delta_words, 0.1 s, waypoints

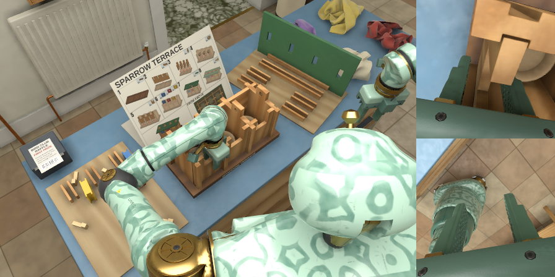R 457 741 564, 0 100 1, 99 0 13, 44. L 10 898 509, 0 100 0, -62 0 78, 36. Base. Camera 1005, 0 83 55, 100 0 0

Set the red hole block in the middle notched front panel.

R left 1 away 1 tipaway 0 L up 30 away 1 tipaway 0 B500500500
